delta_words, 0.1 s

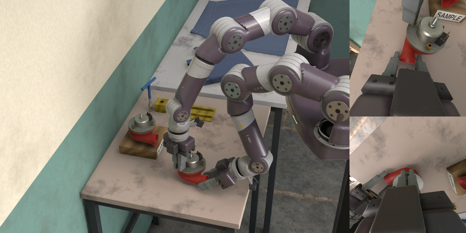R -17 1189 1358, 0 100 -1, -78 0 62, 9. L 69 1242 1337, -74 61 28, 35 0 94, 46. Base. Camera 1269, -2 59 81, 100 3 0

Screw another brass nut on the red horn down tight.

R left 3 away 5 cw 31 close 9 L right 0 tipaway 0 close 8 B500500500
